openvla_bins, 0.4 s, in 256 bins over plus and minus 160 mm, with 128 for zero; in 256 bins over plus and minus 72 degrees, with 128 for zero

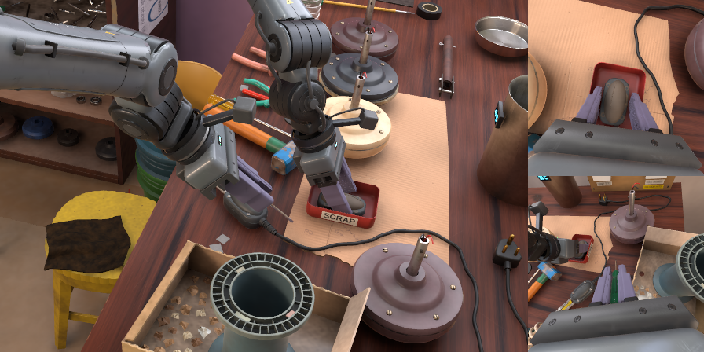R -6 26 898, 64 53 56, 9 67 -74, 13. L 135 37 1119, 41 75 52, -22 63 -74, 50. Camera 782, 9 -74 -66

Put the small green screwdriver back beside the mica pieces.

128 128 128 128 128 128 1 129 116 117 128 128 128 135
